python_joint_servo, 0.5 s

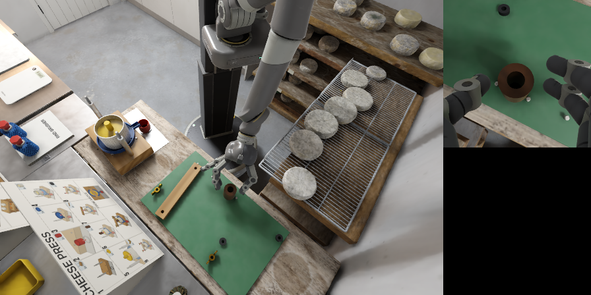R joints -5 44 -15 129 34 -37 108, 595 -178 81, 56 -41 -72, -60 -80 0, 66, tips 0 -46 176, 30 43 178, 0 44 178, -30 125 157. Torso joints 906. Base. Camera 827 -331 856, -44 19 -88, 31 95 5
arm.servo_j([-0.079, 0.760, -0.255, 2.256, 0.593, -0.649, 1.887])
arm.gripper.move(0.066)
arm.move_thumb(0.000, -0.046, 0.176)
arm.move_index(0.030, 0.043, 0.178)
arm.move_middle(0.000, 0.044, 0.178)
arm.move_ring(-0.030, 0.125, 0.157)
torso.move(0.906)
base.move(0.000, 0.000, 0.000)

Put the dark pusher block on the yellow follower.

arm.servo_j([-0.062, 0.812, -0.247, 2.222, 0.580, -0.667, 1.912])
arm.gripper.move(0.038)
arm.move_thumb(0.000, -0.029, 0.174)
arm.move_index(0.030, 0.028, 0.177)
arm.move_middle(0.000, 0.028, 0.177)
arm.move_ring(-0.030, 0.123, 0.159)
